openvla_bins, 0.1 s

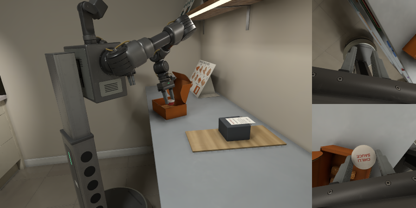R 85 -20 1193, 26 96 12, -66 26 -71, 50. L -191 -164 1584, 26 95 18, 67 -4 -74, 32. Base. Camera 490, -8 -95 -31

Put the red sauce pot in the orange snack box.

127 124 143 128 128 128 112 128 128 128 128 128 128 75 128 128 128
